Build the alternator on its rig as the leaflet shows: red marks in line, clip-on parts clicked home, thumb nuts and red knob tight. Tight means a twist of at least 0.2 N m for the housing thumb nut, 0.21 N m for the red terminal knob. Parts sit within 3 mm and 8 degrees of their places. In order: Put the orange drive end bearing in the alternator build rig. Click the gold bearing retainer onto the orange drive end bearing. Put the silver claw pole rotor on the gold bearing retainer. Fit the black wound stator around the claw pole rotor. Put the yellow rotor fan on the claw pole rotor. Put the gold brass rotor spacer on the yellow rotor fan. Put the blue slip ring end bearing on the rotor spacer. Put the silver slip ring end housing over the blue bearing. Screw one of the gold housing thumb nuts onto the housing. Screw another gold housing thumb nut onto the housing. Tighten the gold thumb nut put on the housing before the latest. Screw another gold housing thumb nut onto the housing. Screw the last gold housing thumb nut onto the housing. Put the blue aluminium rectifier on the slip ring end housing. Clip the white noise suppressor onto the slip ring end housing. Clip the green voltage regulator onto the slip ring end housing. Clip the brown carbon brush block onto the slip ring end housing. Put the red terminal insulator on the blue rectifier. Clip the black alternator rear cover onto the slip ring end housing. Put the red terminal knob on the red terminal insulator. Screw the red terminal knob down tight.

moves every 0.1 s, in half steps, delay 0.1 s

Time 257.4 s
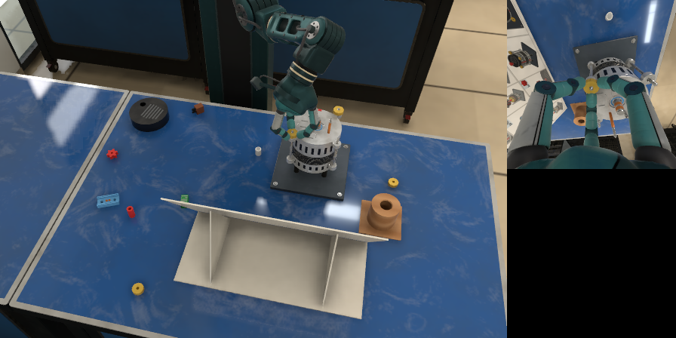C552 R521705437501600500585499553021t500481651i517510651m485509651e502664501

hold
hold
Rt500504499i493496497m507496497
R500502500502490501500t500501499i498499499m502499499
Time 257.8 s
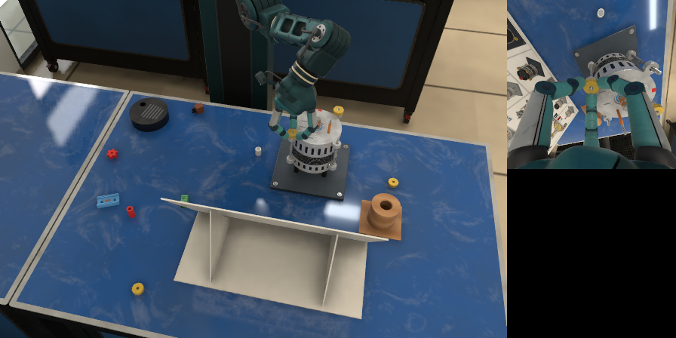C552 R521705437500600499590500543021t500481651i517510652m485509651e503662499

R500502500503452499500t500499500i501500500m499500500
R500502500501412498500t500499500i501501500m499501500
R497502501498390499500t500498500i502501500m498501500
R497500501498386499500t500498500i502501500m498501500
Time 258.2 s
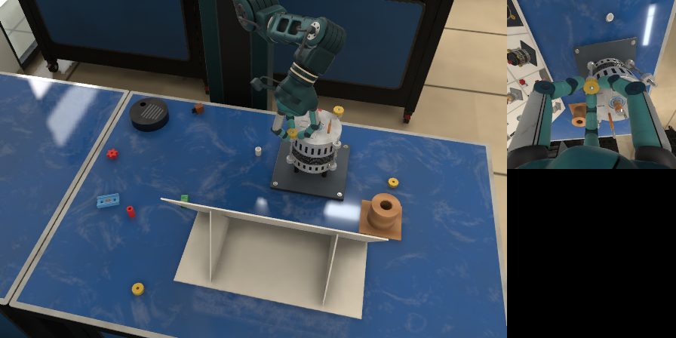C552 R521705437500600501571499570024t500479651i518510652m484509652e500666503

R499502504500386500500t500499500
R501500503498394499500m498501500
R500500500498432499500
R498500499498474499500t500499500i501501500m497502500
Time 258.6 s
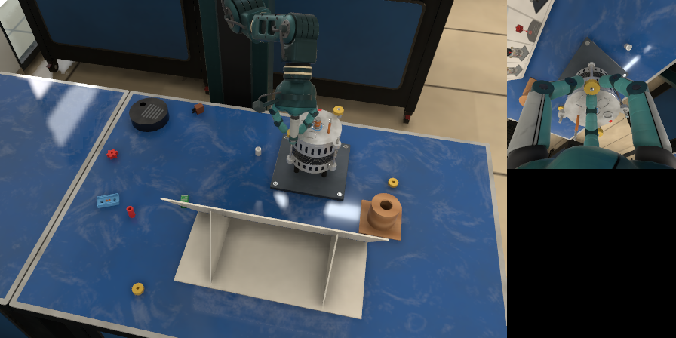C552 R521705437500600500498500600028t500477651i520511652m482510651e493671509

Rm497502501
R500500500t500498501
Rt500501501i498499501m501499501
Rt500507501i497498501m503498501
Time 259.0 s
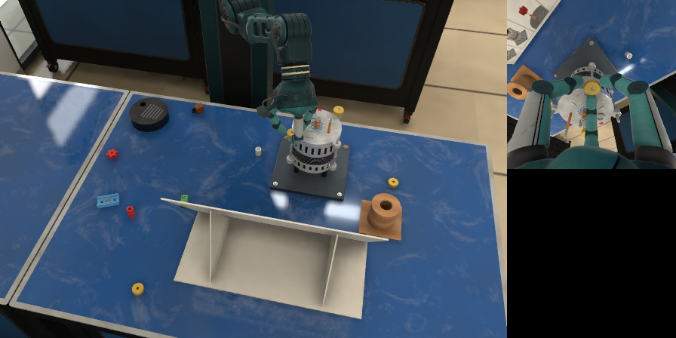C552 R521705437500600500487500599031t500476652i521512652m479512652e492672510

Rt500504500i496498500m504498500
Rt500505500i495497500m505497500
Rt500500499i495497500m505497500
Rt500506497i492495496m507496496
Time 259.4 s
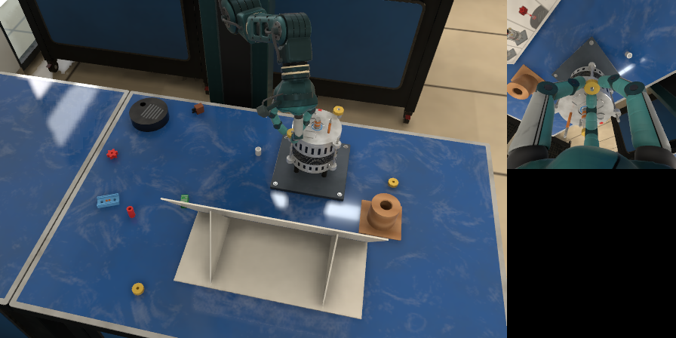C552 R521705437500600500487500599023t500481653i518510653m483510653e491672510

Rt500520490i476486484m523487485
Rt500531481i463479468m535480470
R501500498500508500500t500535475i459476460m540477462
R500500500500546500500t500535475i459476460m540477461
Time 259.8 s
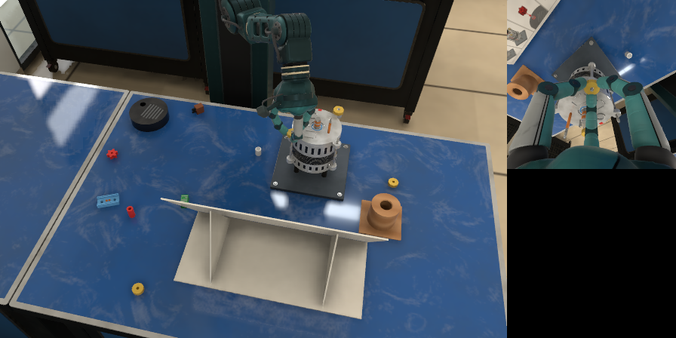C552 R521705437500600500487500599019t500483652i516509652m485509651e491672510

R500498500500580500500
R500498500500564500500
hold
hold
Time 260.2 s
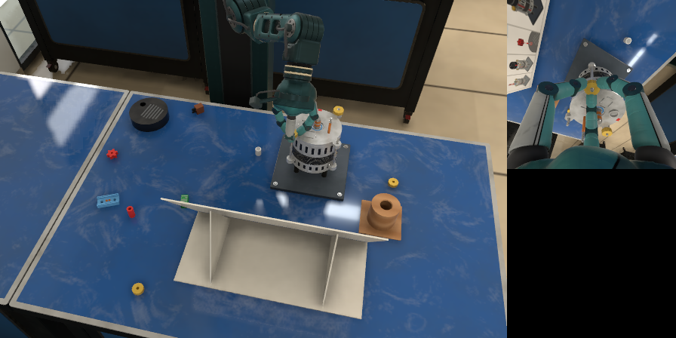C552 R521705437500600500526500596018t500484651i516509652m485509651e495670508

hold
R502498501500546500500
R502498501500586500500
R500498500500568500500
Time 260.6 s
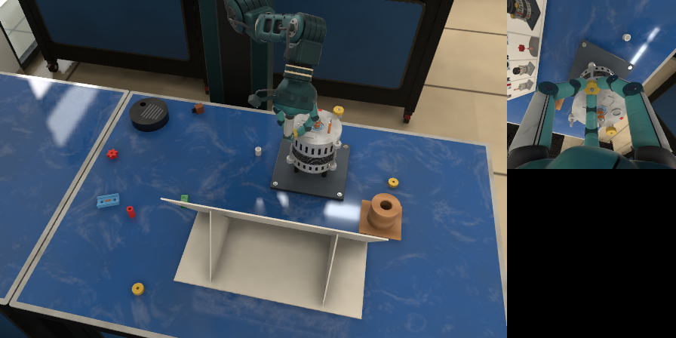C552 R521705437500600500539500592018t500483651i515509652m485509651e496669507

hold
R502498501500506500500
hold
hold
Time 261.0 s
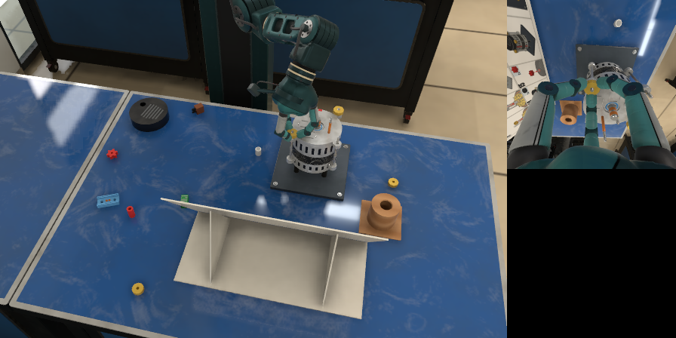C552 R521705437500600500564500577018t500483651i516509652m485509651e499667504

R502498501500546500500
R502498501500586500500
R502498501502568501500
R502498501502528501500
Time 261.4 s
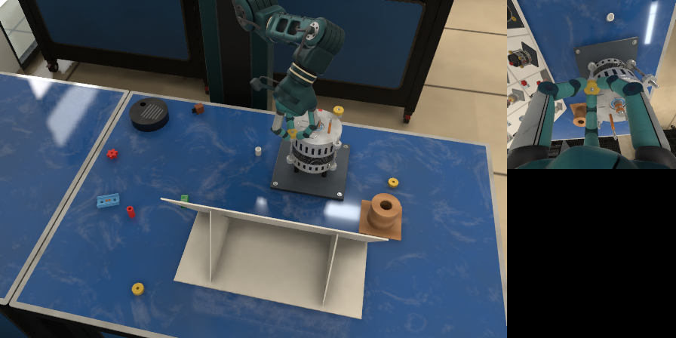C552 R521705437500600500584500555018t500483651i516509652m485509651e502664501

R502498501500508500500
hold
Rt500527483i466480472m533481474
Rt500510495i487492493m513493493
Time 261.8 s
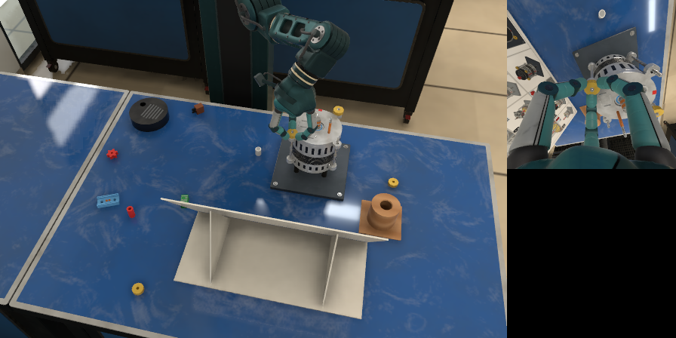C552 R521705437500600500589500545018t500483651i516509652m485509651e503662499

Rt500499500i500500501m500500501
Rt500499500i501500500m499500500
Rt500499500i501501500m499501500
Rt500499499i501501499m499501499
R500500500t500498499i503502499m497502499
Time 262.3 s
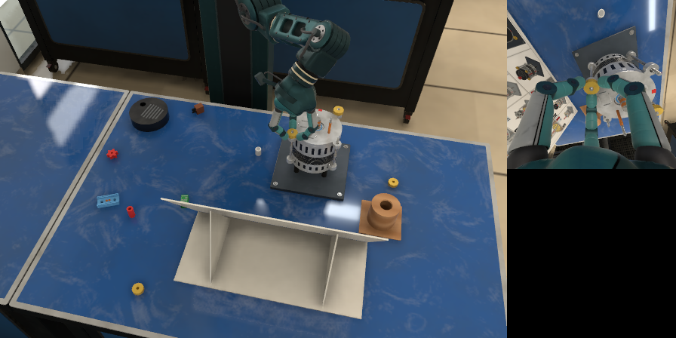C552 R521705437500600500590500544023t500480652i518510653m483510652e503662499

Rt500498499
Rm498501500
Rt500499501m499501501
Rt500498501i501501501m498501501
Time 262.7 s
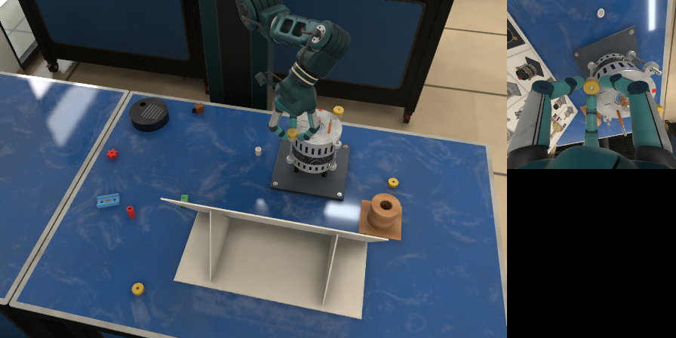C552 R521705437500600500590500544029t500478651i521512652m480511651e503662499

Rt500498501
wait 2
Rt500499500
R500500500500476500500
R500500500500430500500
R499500502500398500500
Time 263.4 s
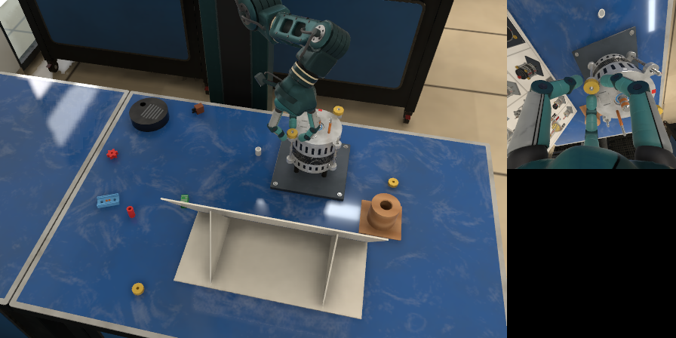C552 R521705437500600500587500549033t500475652i522512652m479512652e502663500

R499500502500388500500
R500502510503384499500
R499500512500384500500
R498500521502408501500m499500500
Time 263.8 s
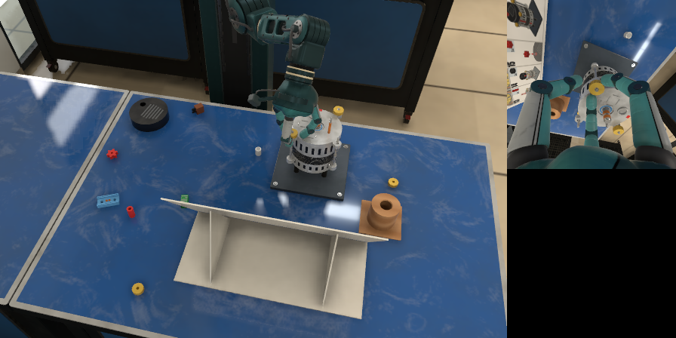C552 R521705434500600499528501596034t500475652i523513653m479512652e496669507

R493502529502452501500
R486502532504484501500i496498498
Ri494497498m496502501
Ri493496497
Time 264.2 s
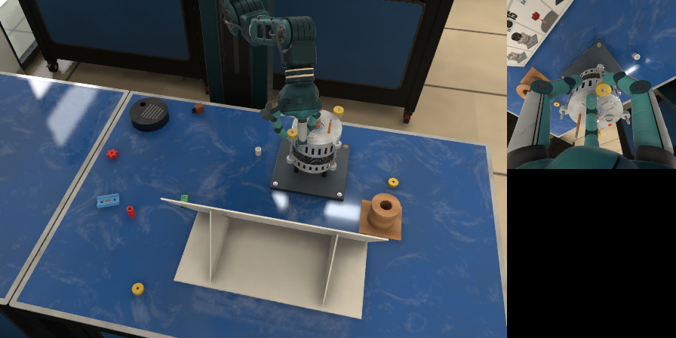C552 R523705433501600496489504599035t500475652i526515654m481511652e492672509

Rt500504501i497498499m503498501
R485502533t500510500
Rt500505500i498499499m504498500
Rt500505500m505497500
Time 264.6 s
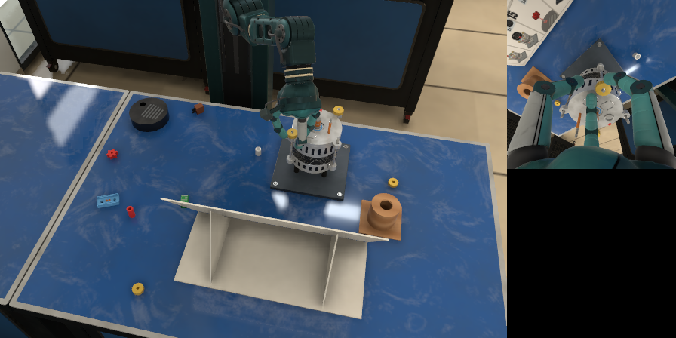C552 R523704433502600496489504599032t500479653i527516654m482510653e492672509

Rt500507496i485491493m513493493
Rt500520488i468482482m528484480
Rt500529479i455474466m540477462
Rt500524482i452472461m543475457
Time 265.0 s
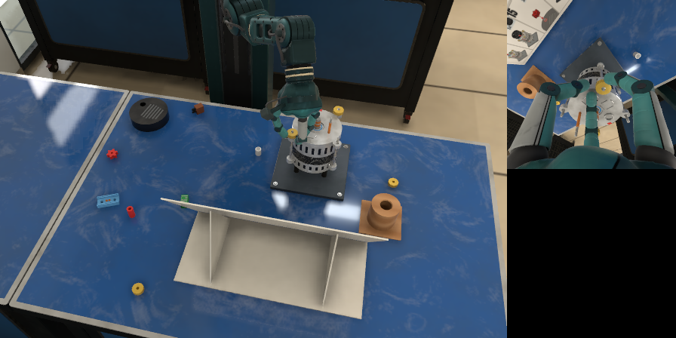C552 R524704433502600496489504599022t500492647i527516653m484509653e492672509

Rt500514490i457475464m537479463
hold
R488500525506524502500t500513490
R488500525506568502500
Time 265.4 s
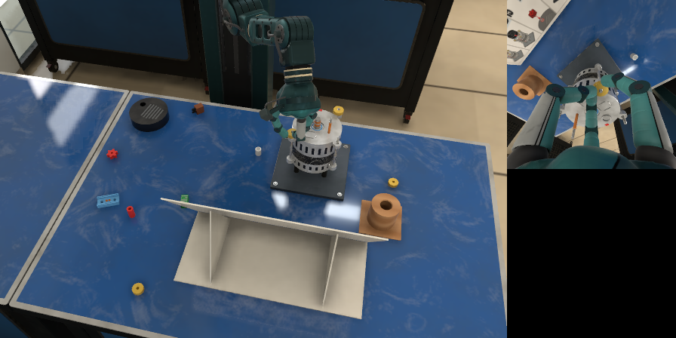C552 R523705434501600498487503599009t500501642i522513651m490506650e492672509

R488500525504578501500
R493500529504548501500
hold
R505500532t500509492i463478468m535480465
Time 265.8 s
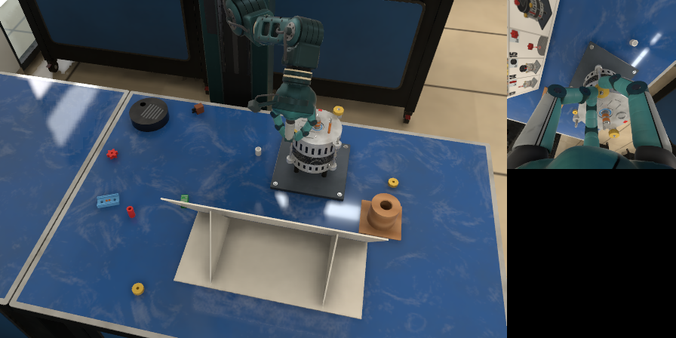C552 R520705433500600497527502596007t500503641i518510650m490506650e495670507

Rt500508493i464479469m534480466
Rt500508494i464479471m534481468
Rt500504497i480488488m519489487
Rt500500499i499500500m501500500
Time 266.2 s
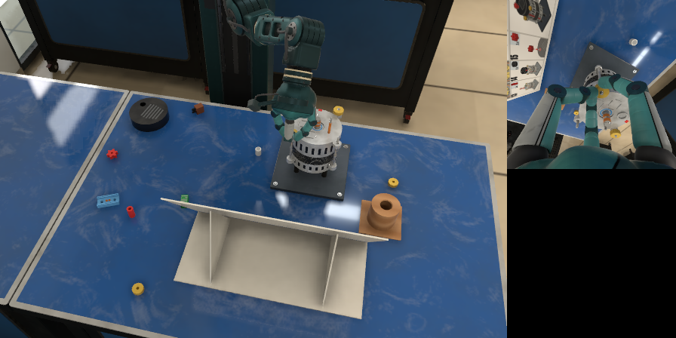C552 R520705433500600497528503596007t500503641i518510650m490506650e495670507

Rt500499500i501500500m499500500
Rt500499500i500500499
Rt500499500i499499499m500500499
R502504523t500501498i499499498m501499498
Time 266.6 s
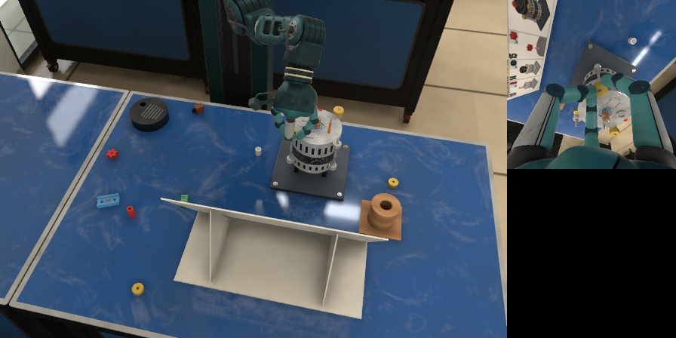C552 R521704434500600498528502596014t500498644i523513652m485508652e495670507

Rt500492501i503502499m496502499
Rt500487503i505503500m494504500
R497508508t500483506i505503502m493504502
R497508505503502499500t500481508i501501502
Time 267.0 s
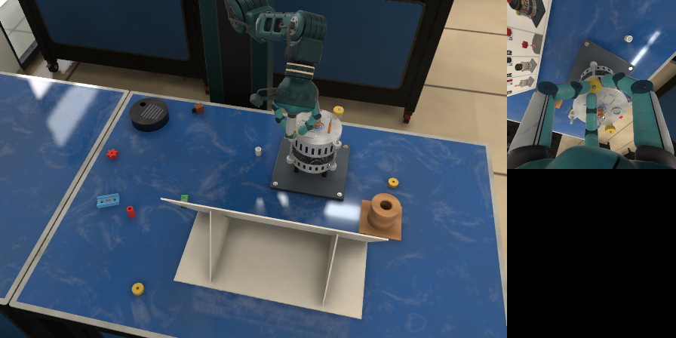C552 R522704436500600499527501596024t500488645i525514651m482510651e496670508

Rt500481507i498499501m499501501
Rt500495502i496498500
Rt500504500i496498500
Rm499501501
